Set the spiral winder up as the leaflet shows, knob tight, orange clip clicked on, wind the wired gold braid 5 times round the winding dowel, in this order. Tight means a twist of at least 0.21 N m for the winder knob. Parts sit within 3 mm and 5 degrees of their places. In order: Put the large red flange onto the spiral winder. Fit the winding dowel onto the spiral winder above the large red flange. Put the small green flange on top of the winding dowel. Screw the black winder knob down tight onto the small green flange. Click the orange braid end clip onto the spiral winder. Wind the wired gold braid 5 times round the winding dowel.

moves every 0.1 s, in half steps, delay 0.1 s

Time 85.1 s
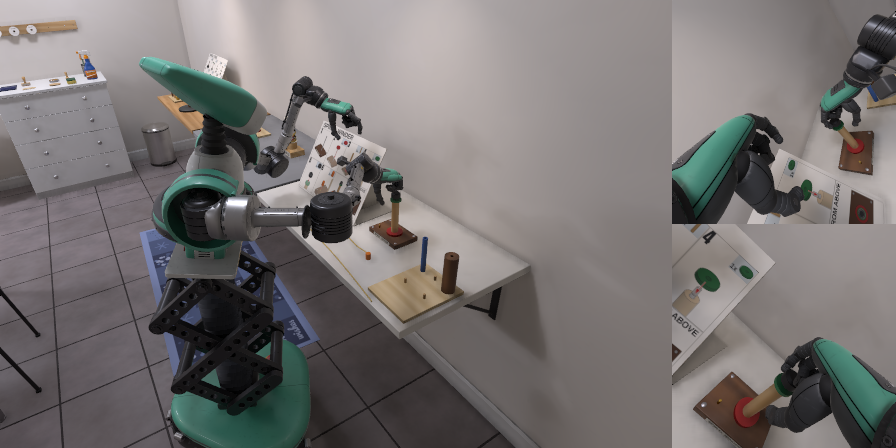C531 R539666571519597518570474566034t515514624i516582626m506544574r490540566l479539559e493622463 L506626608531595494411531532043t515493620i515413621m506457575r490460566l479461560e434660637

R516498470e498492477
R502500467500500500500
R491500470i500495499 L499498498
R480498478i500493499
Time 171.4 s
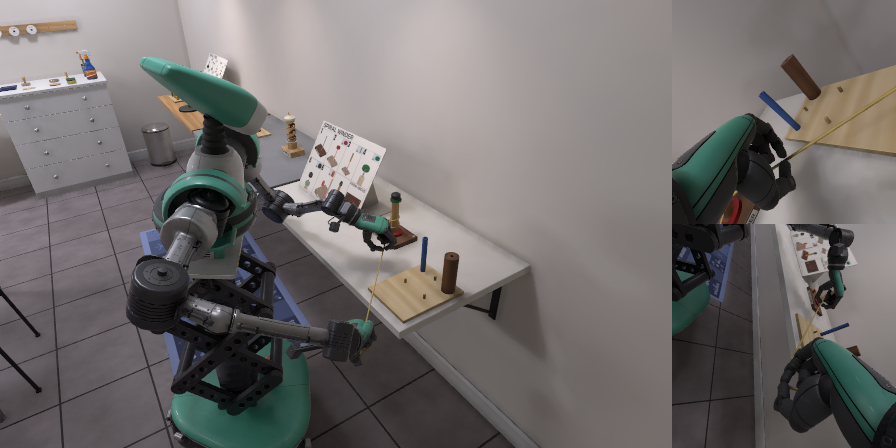C531 R507693426529595509502490599000t518540607i519553609m507545563r490543556l478542551e419618396 L530692529531595497408531522000t518463606i519446608m507457574r490459566l478461560e441686596

Li501505499
Lt500496500i501505499
Lt500495500
Lt500499499i500502499
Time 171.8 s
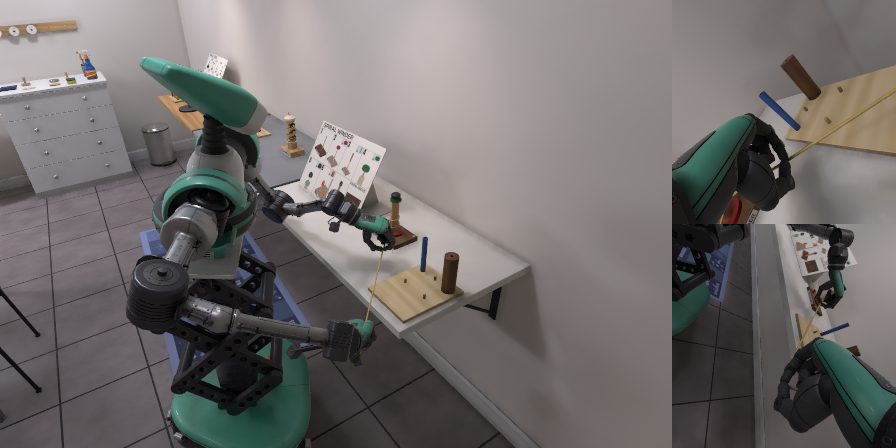C531 R507693426529595509502490599000t518540607i519553609m507545563r490543556l478542551e419618396 L530692529531595497408531522000t518462608i520448610m507457574r490459566l478461560e441686596

Lt500495497i500505496m500500499r500500499l501500499
Lt501492495i501508494m500500497r500500497l501500497
Lt501490494i502509493
L499500498m500500497r500500497
L498498497i502509494m500500497r500500497l501500497
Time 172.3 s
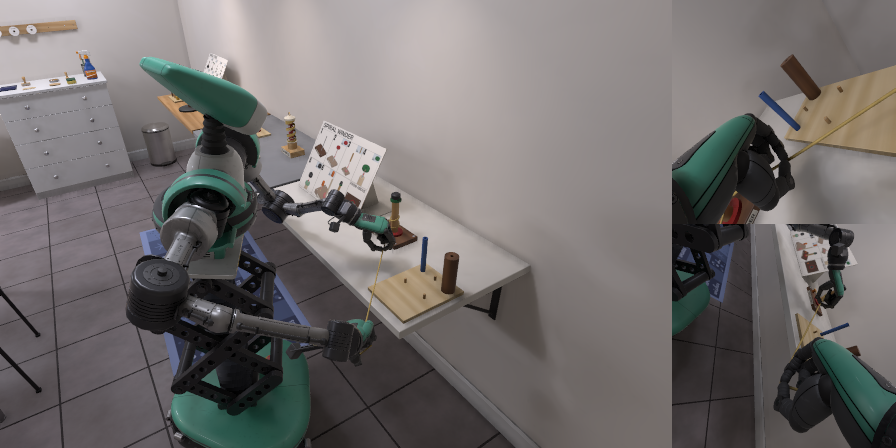C531 R507693426529595509502490599000t518540607i519553609m507545563r490543556l478542551e419618396 L530692529531595497408531522000t517462607i519448608m507457572r490460563l479461557e441686596

L497496492m500500497
L497496492m500500497r500500497
Lm500500497r500500497l500500498
Lm500500497l500500498
Lm500500497r500499497l500499498
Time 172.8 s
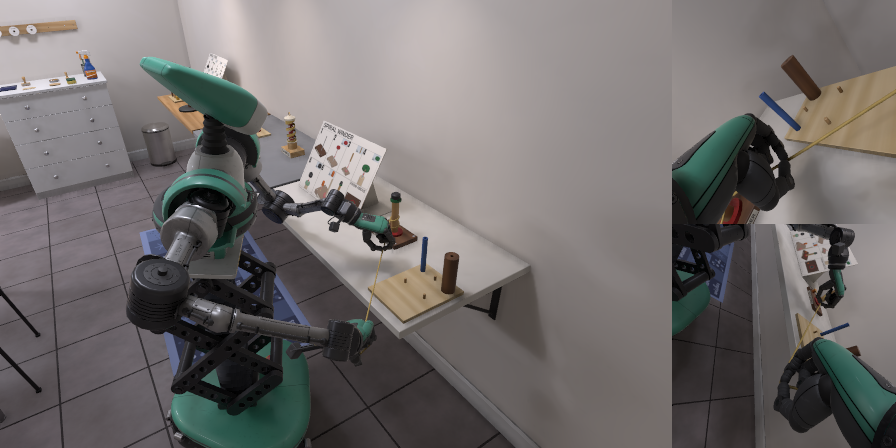C531 R507693426529595509502490599000t518540607i519553609m507545563r490543556l478542551e419618396 L530692528531595497408531522000t517462607i519448609m507456567r490460559l479461553e441686595

R500496500 L501498494m500500497
R499484506497498499500 L520492494501502502500l500499499
R499468513 L547486494505504504500m500499498r499499499l500499499
R502450530 L573480500506504508500e573460493
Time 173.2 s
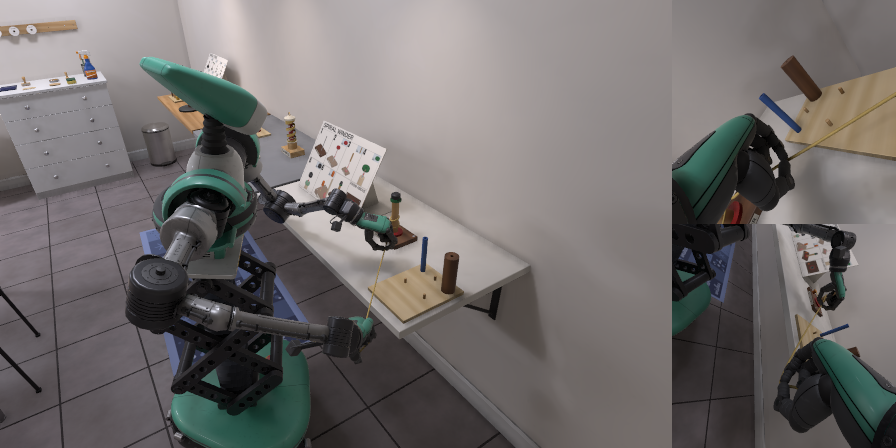C531 R507690428529595508501491600000t518540607i519553609m507545563r490543556l478542551e418617396 L534691528530595498407529524000t517462607i519448609m507456564r490459557l479460552e445684593

R504436548 L590474511507504510500r499499499l500499499e586444501
R507430566 L598470525507504510500r500499499e584432510
R510428581502500499500 L595470536507504510500e576428511
R516426593504500495500 L591470551507502510500e562434508
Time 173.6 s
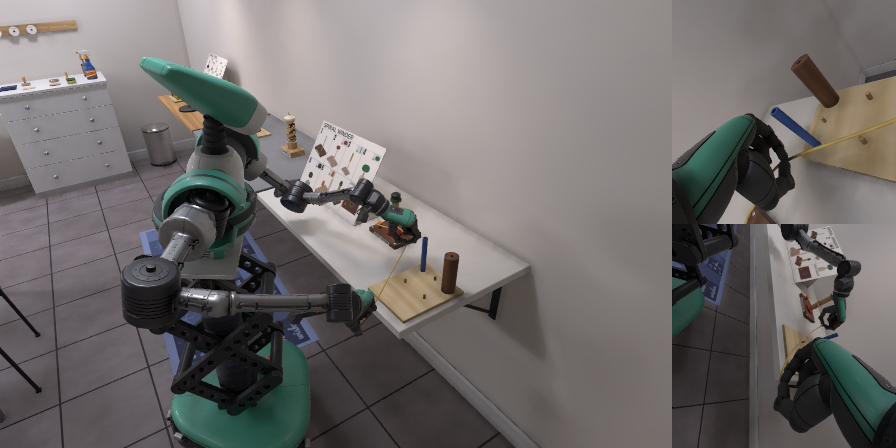C531 R508676440529595508501491600000t518540607i519553609m507545563r490543556l478542551e417616396 L554686532522597503406521528000t517462607i519448608m507455563r490458556l478459551e462671594

R523426601504502492500 L584472561507502510500r500499500
R528426607503502491500 L575474570507502507500
R530424610505500489500 L566476578507502507500
R531424612505500487500 L553480587509502506500
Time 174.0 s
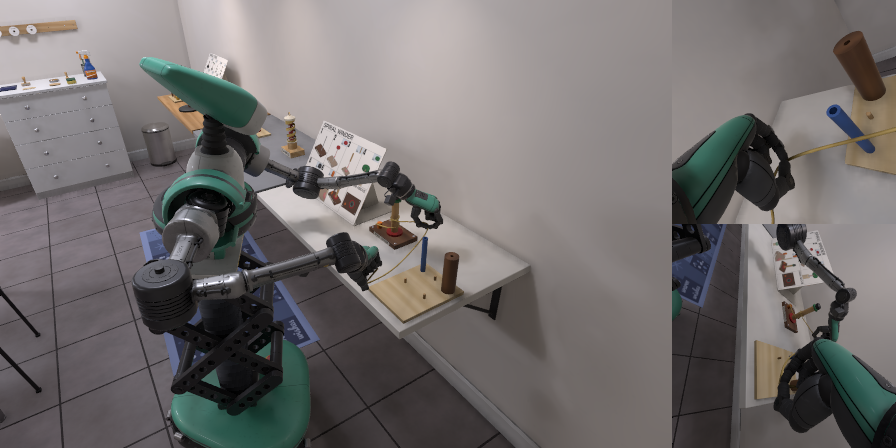C531 R514660462535593510501489599000t518540607i519553609m507545563r490543556l478542551e426618396 L570681546516598508405513530000t517462607i519448608m507455563r490457556l478459551e471660594

R532422614505502487500 L542480592509500506500
R531420615505502487500 L527484598508500504500
R531420612505502487500 L512486601508500504500
R530420606505502487500e593500536 L494488604508500502500
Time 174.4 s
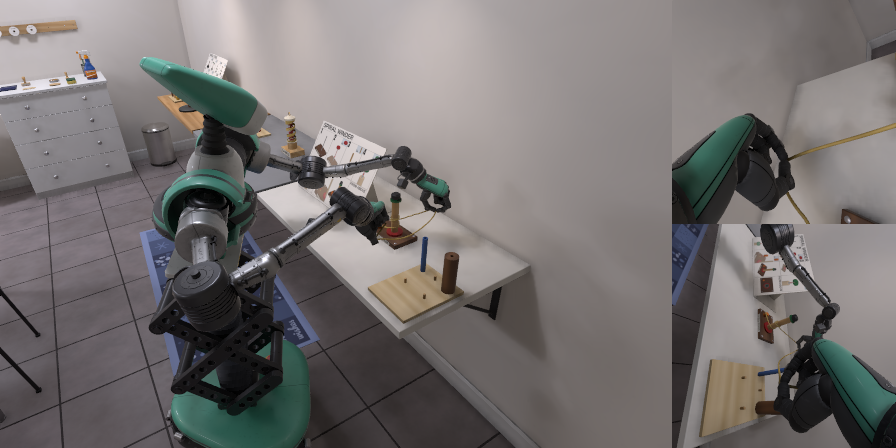C531 R522644486544589512501486599000t518540607i519553609m507545563r490543556l478542551e445622400 L576678566512598514405507531000t517462607i519448608m507455563r490457556l478459551e473654600

R526418601504504485500e592492546 L478486602510502500500
R522418592503502486500e585486548 L460490596509502499500
R520422581503502486500e576484550 L444492588509502499500
R515428567501502487500e562478547 L429490576508500497500
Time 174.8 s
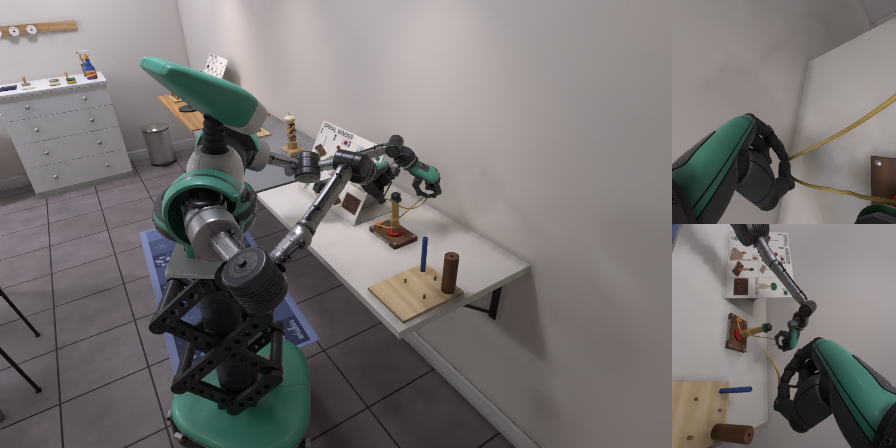C531 R528627505552584513501485599000t518540607i519553609m507545563r490543556l478542551e463619410 L569675587513597520406506533000t517462607i519448608m507455563r490457556l478459551e466656613

R512436555500502490500e548476542 L418494564508500497500e430526563
R507444539500502490500 L408494547508502494500
R502460520502502492500 L400500528510502493500
R497482499 L398510507509500492500
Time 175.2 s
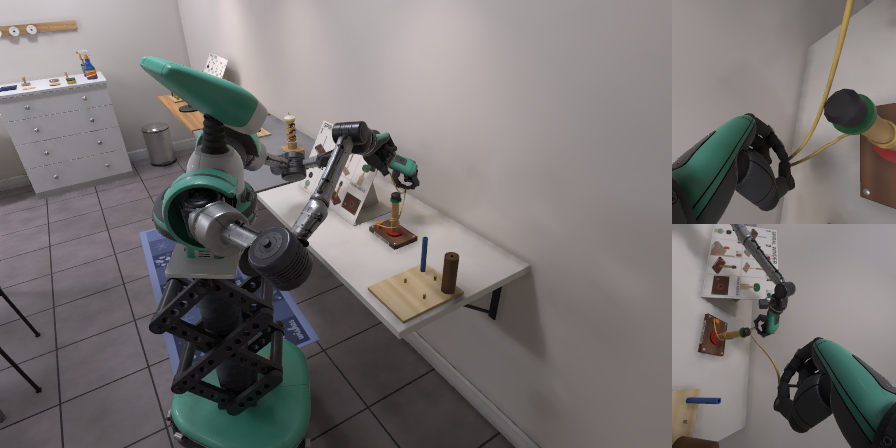C531 R530615514558581512501485599000t518540607i519553609m507545563r490543556l478542551e471615416 L551674598518595526406509534000t517462607i519448608m507455563r490457556l478459551e449661627

R495502482 L403518489508500490500
R490526461501498504500 L411530469505500487500
R485546443500498507500 L418542452503500486500
R479566424500498510500 L428550438500500486500
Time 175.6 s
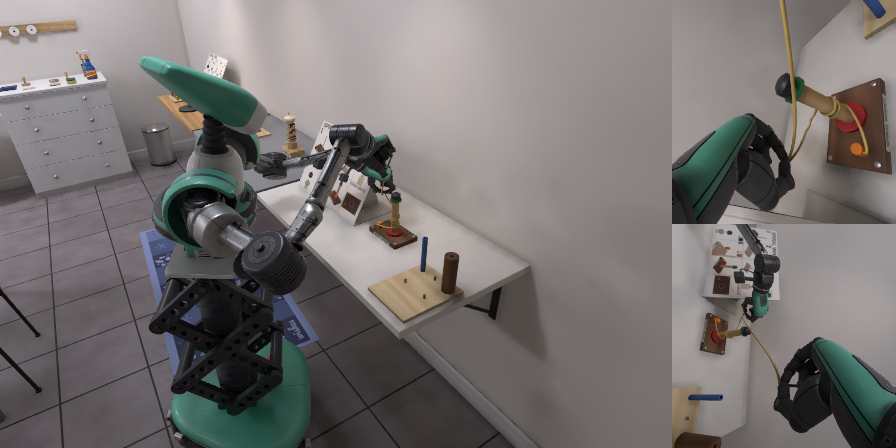C531 R528620507556582512501484599000t518540607i519553609m507545563r490543556l478542551e465617411 L533680593527592530408516534000t517462607i519448608m507455563r490457556l478459551e431664635

R477580411497498514500 L439552430499500484500
R476590402497498517500 L457552428497498485500
R477594399497498517500 L476550427496498488500
R479596400497498517500 L493544427495496489500
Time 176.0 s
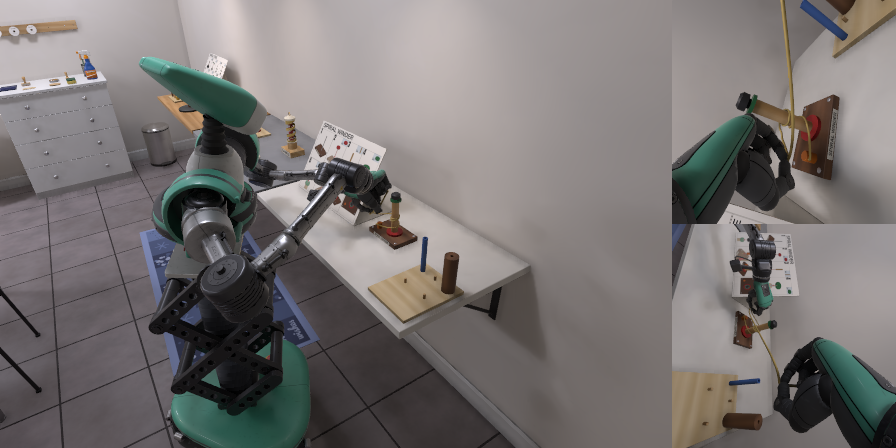C531 R522638488547587512501485599000t518540607i519553609m507545563r490543556l478542551e446621400 L523690579537589528410527533000t517462607i519448608m507455563r490457556l478459551e423672630

R482600403497496517500 L508540431496496491500
R482606408495496518500 L520532438494496492500
R483610412496498519500 L530524445495494493500
R484616424497498517500 L533516453495494493500
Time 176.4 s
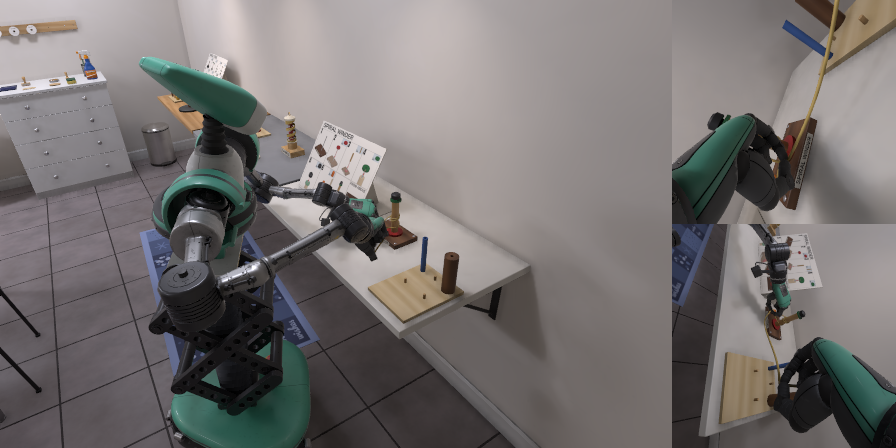C531 R517660468536593512501487599000t518540607i519553609m507545563r490543556l478542551e431619397 L527697565541587526410533529000t517462607i519448608m507455563r490457556l478459551e425681618

R486620434497498514500 L536508461495496493500
R487616450497498509500 L536502471495496493500
R489606464 L533500477497496495500
R492586478 L526500485496496498500
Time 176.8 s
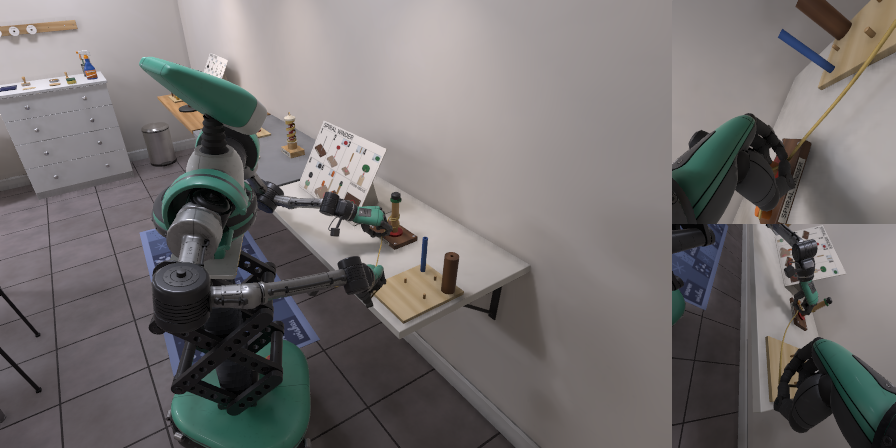C531 R515685457529595511501488599000t518540607i519553609m507545563r490543556l478542551e429620396 L534698558544586525411538525000t517462607i519448608m507455563r490457556l478459551e431684610

R495562489 L520498491496498498500
R498532497
hold
hold
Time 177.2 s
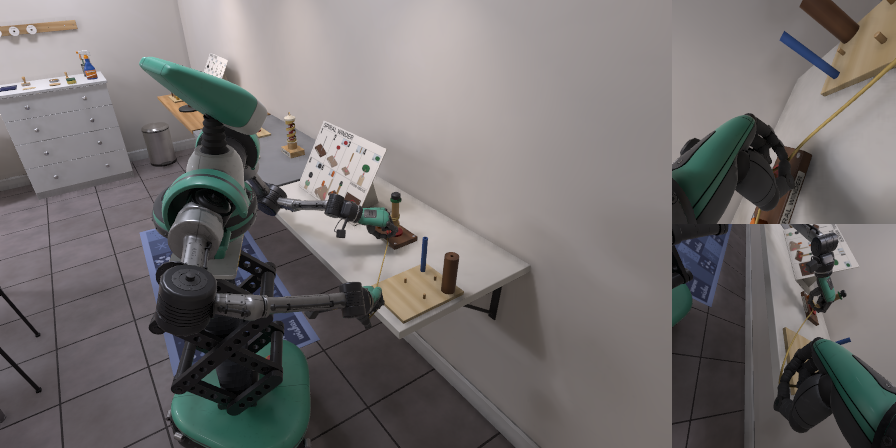C531 R514693455529595511501489599000t518540607i519553609m507545563r490543556l478542551e430621396 L537698557544586524411539523000t517462607i519448608m507455563r490457556l478459551e433685608

L499500498
R499500498
Lt501494497i501505496m500500502r500501501l500500501
Lt500502499i499495498m500503504r500502504l500501503
Lt500508501i499488499m500501506r500502508l501502507
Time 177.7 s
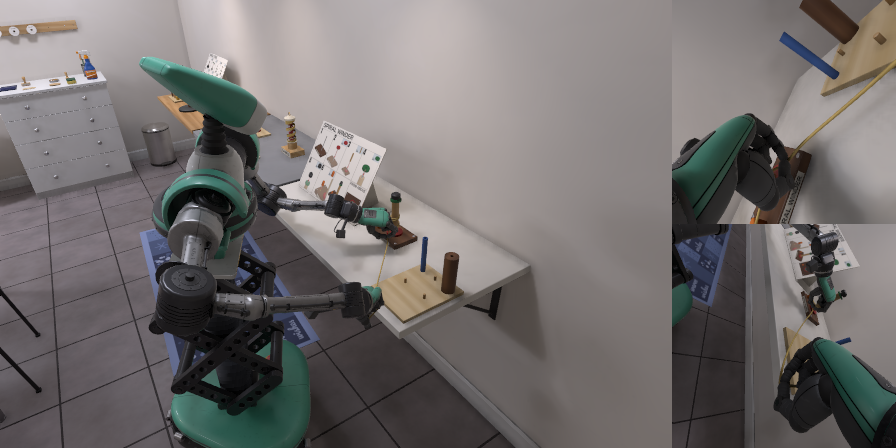C531 R514693455529595511501489599000t518540607i519553609m507545563r490543556l478542551e430621396 L537698557544586524411539523000t517462606i519447608m507456565r490458557l478459552e432685608

Lt500510500i498487500r500501505l500502505
Lm499500504
Lm499500506r500500502l500500502
Lt500501500i500499500
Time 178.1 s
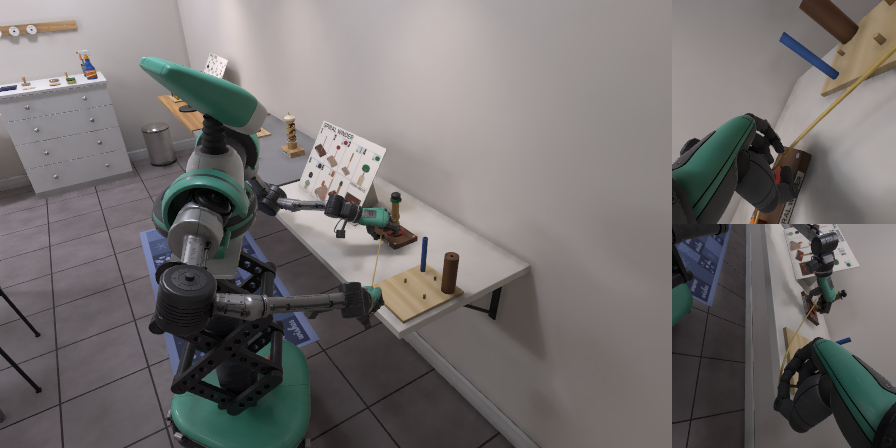C531 R514693455529595511501489599000t518540607i519553609m507545563r490543556l478542551e430621396 L537698557544586524411539523010t517471606i517435608m506457571r490459563l478461557e432685608

L500498500m500499503
L493488490r500500502l501500501e506498501
L485476479t500498500i500503500
L480468468498500501500t500498499i500502499
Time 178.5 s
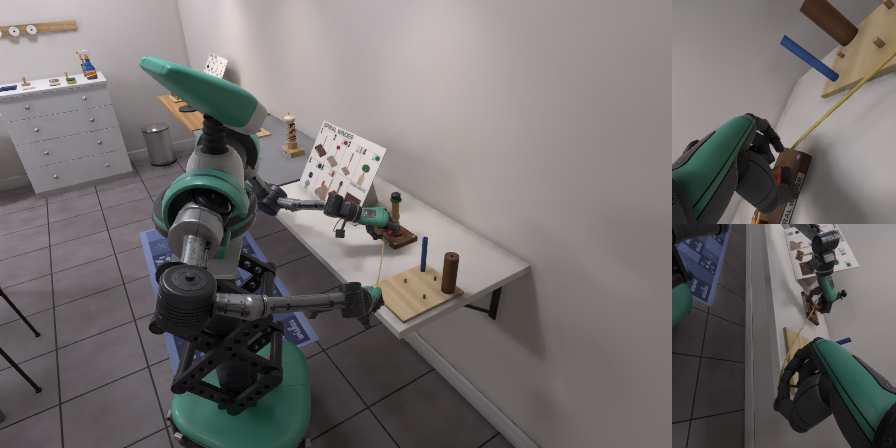C531 R514693455529595511501489599000t518540607i519553609m507545563r490543556l478542551e430621396 L535696555544586524411539523011t517471607i517435608m506457574r490459565l479461559e433685607

L479464459493502505500t501496498i501504498m500500499r500500499l500500499
R499498496 L478460447486506507500t500497500i500503500m500500501r500501500l500500501
R499498491 L480458436479508512500t500499500i500503500m500500499l500501500
R496498488 L482458432476508514500t500497499i500504499m500500497r500500498l500500498
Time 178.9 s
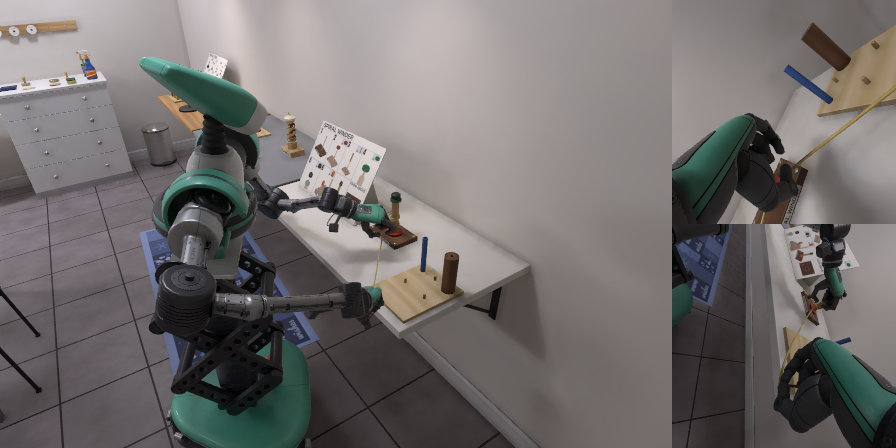C531 R514693454529595510501489599000t518540607i519553609m507545563r490543556l478542551e430621396 L530688544540590515410536523005t518468606i518438608m506457574r490460566l479461559e436686601

R496500488 L483460434476508514500t500501500i500501500m500500501r500500501l500500501
R496500488 L484468445479508512500t500500501i500499501m500500502r500500501l500500501
R496500488 L489476459484506509500i500498501m500500502
L495486479
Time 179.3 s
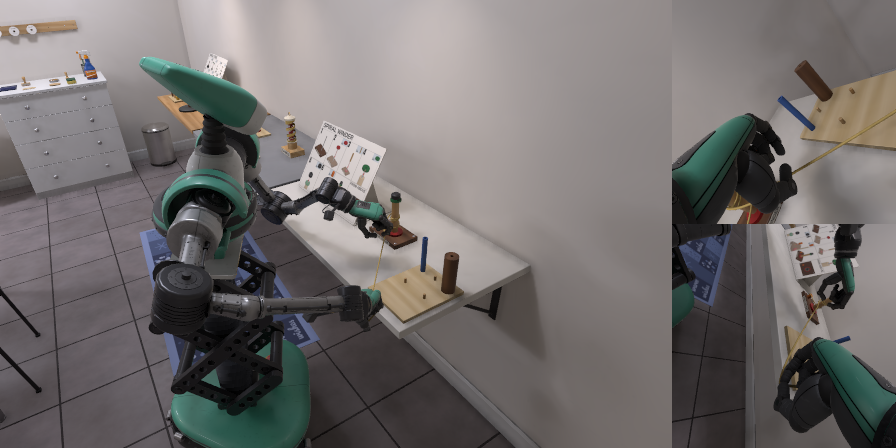C531 R513693452529595511501489599000t518540607i519553609m507545563r490543556l478542551e429620396 L527682531532595499408532523005t517468606i518438608m506457574r490460566l479461560e440686593

L498494494
R500500500
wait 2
R499500496
R497500492
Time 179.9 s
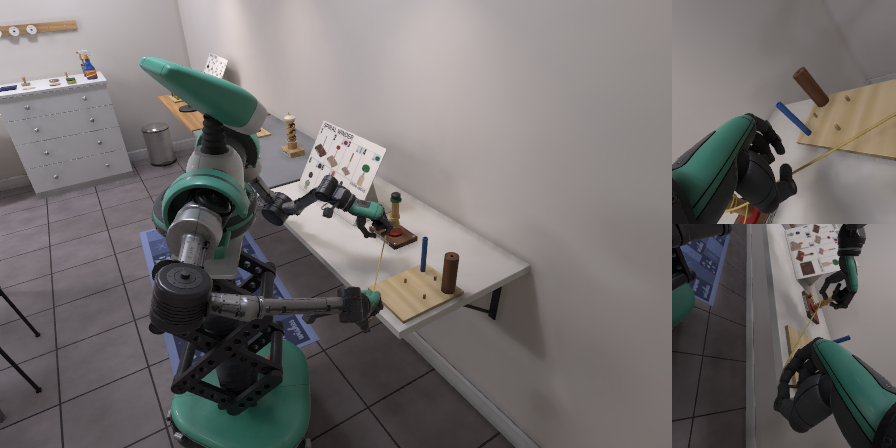C531 R513693452529595511501489599000t518540607i519553609m507545563r490543556l478542551e428620396 L526681531532595498408531522005t517467607i518438608m506457574r490460566l479461560e441686592

R498500490
R498498490
R498500490
R498500490
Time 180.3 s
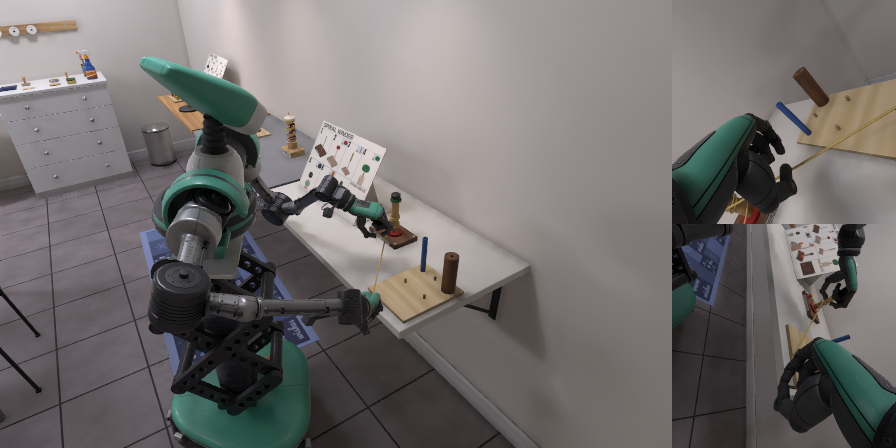C531 R512693450530595511501489599000t518540607i519553609m507545563r490543556l478542551e428620396 L526681531532595498408531522005t517467607i518438608m506457574r490460566l479461560e441686593

R498500490
R496500488
R500500500
hold
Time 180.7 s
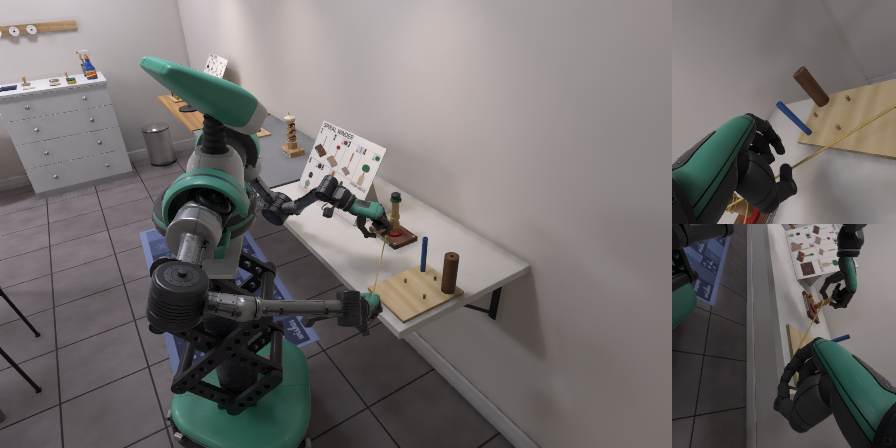C531 R512693449529595511501488599000t518541607i519554609m507545563r490543556l478542551e427619396 L527681531532595498408531522005t517467607i518438608m506457574r490460566l479461560e441686593

hold
hold
hold
hold
L506514498
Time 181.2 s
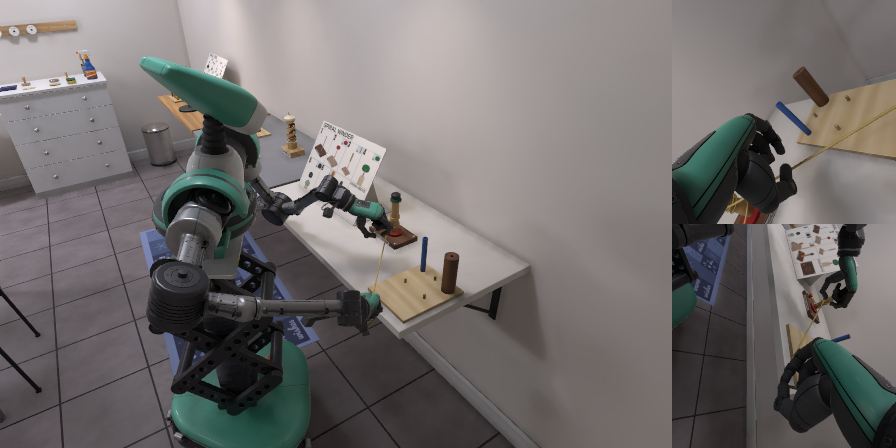C531 R512693449529595510501489599000t518541607i519553609m507545563r490543556l478542551e427619396 L526681531532595498408531522005t517467607i518438608m506457574r490460566l479461560e441686592

L513528498
L514534500499500503500
L512528499
L506516498
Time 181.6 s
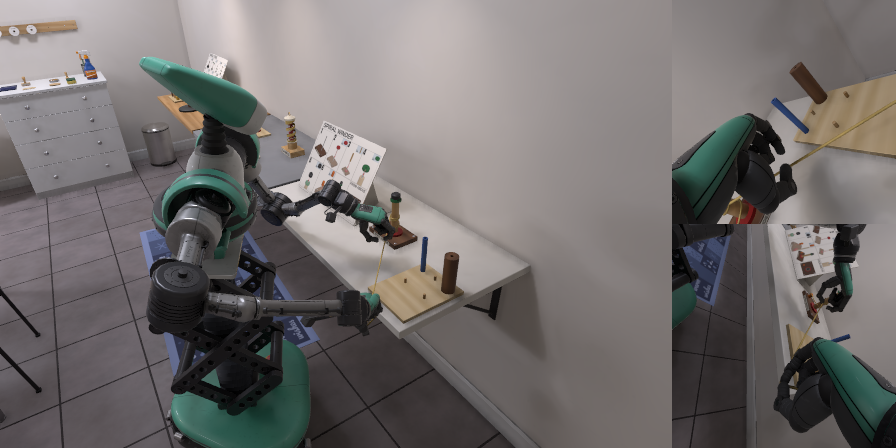C531 R512693449529595511501489599000t518541607i519553609m507545563r490543556l478542551e427619396 L529686531531595498407530522005t517467607i518438608m506457574r490460566l479461560e440687593

L502506499
hold
hold
L503506501499502498500
L504514499
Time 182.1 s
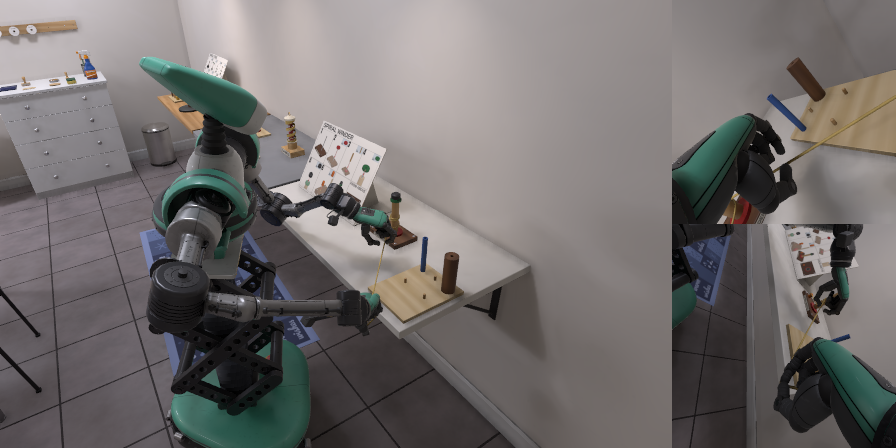C531 R512693449529595511501489599000t518541607i519553609m507545563r490543556l478542551e427619396 L529688530531595498407530522005t517467607i518438608m506457574r490460566l479461560e439687593

L504516499
L504512499
hold
hold
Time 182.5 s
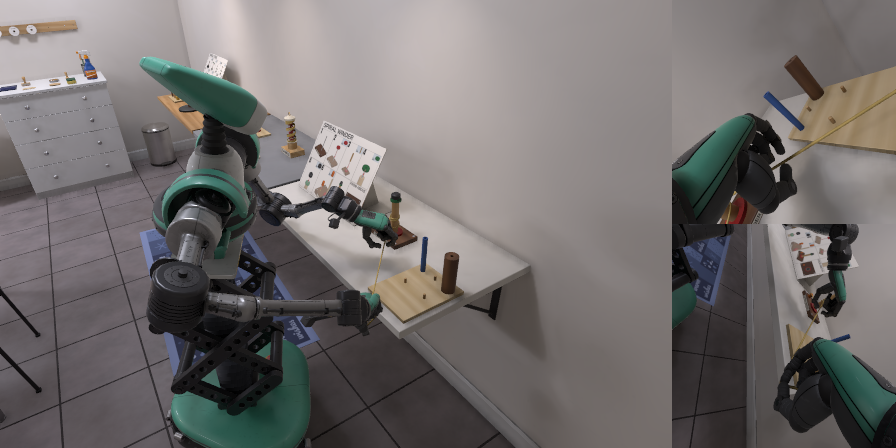C531 R512693449529595511501489599000t518541607i519553609m507545563r490543556l478542551e427619396 L531691530531595497408531523005t517467607i518438608m506457574r490460566l479461560e439687593

hold
L499498498502500499500t500495500i500505500
hold
Li500505500
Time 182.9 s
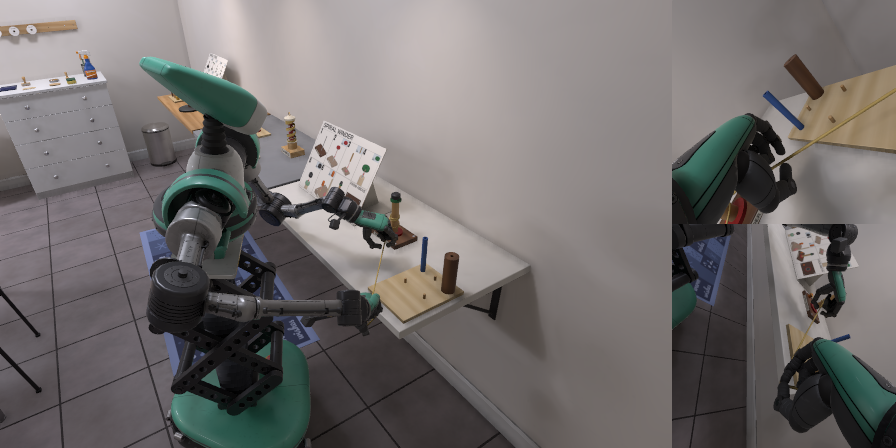C531 R512693449529595511501489599000t518541607i519553609m507545563r490543556l478542551e427619396 L531691530532595498408531523000t517464607i518441608m506457574r490460566l479461560e439687593

Li501505500
Li501505500
Li501505500
Lt500498500i500505499
